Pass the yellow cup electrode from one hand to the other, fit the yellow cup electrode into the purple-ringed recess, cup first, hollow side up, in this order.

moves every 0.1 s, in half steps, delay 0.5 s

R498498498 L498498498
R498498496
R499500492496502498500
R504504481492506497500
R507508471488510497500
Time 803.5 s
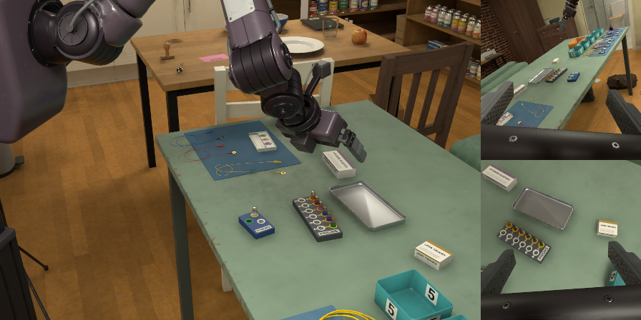C528 R544621479550573546576488436110e490517492 L395618586582507443445540427110e278576577

R510510461481512496500
R512512446475516493500e502510538
R512510434469518490500e503514546 L496500498
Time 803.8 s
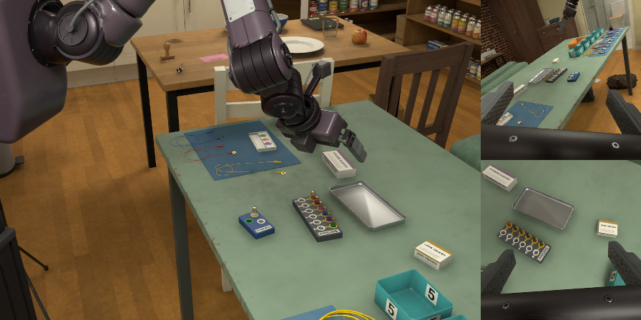C528 R544621478550573546576488436110e490517493 L395618586582507443445540427110e278576577

R513504424462518488500e500516550
R513494418458518485500e499520557
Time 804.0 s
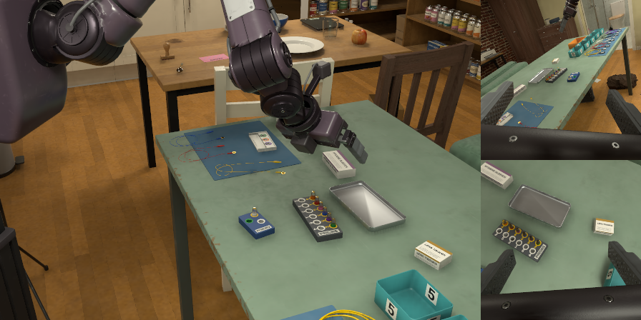C528 R545622476552575541574484434110e490517494 L395618586582507443445540427110e278576577

R510484410454516481500e501526558
R509470406449514480500e499530561
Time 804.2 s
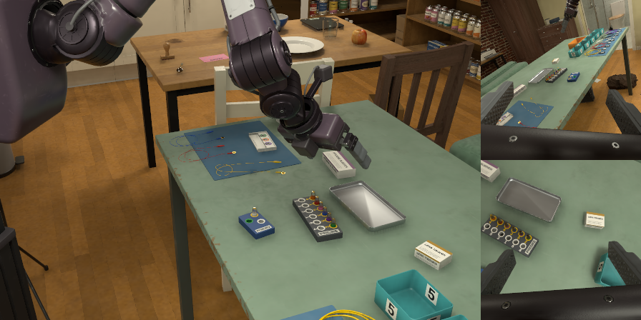C528 R546624472555577532570478432110e491518498 L395618586582507443445540427110e278576577

R507456407443510476500e497538565
R506440413439504475500e496546567
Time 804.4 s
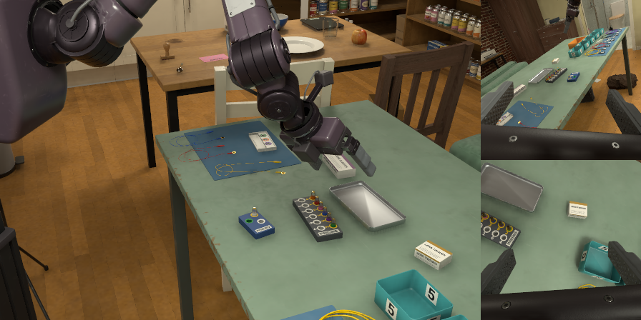C528 R548625464560578518564466431110e491520503 L395618586582507443445540427110e278576577

R504424427436496473500e496554567
R502414445432488474500e494562567
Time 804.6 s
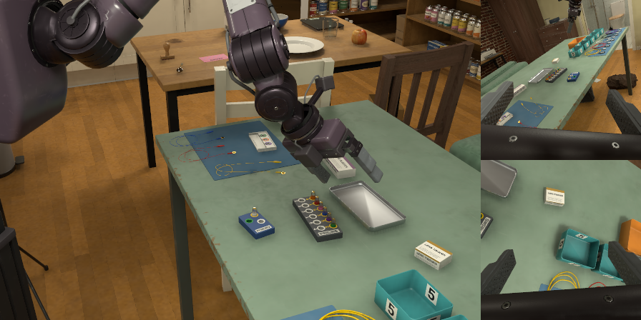C528 R549624455566575502557451434110e491523509 L395619586582507443445540427110e278576577

R502406466429482478500e491568563
R503406488425474483500e490572555
